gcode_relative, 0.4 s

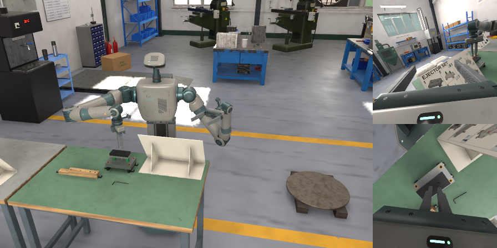R 473 -207 1011, 0 1 -100, 83 56 1, 17. L 442 318 1184, 71 -70 -7, -71 -70 -13, 128. Base. Camera 2160 282 2002, -90 -3 -44, -3 100 -1

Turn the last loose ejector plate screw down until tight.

T1 G91 G1 X1.2 Y7.9 Z0.2 A-0.5 B-0.4 C41.8 S16.8
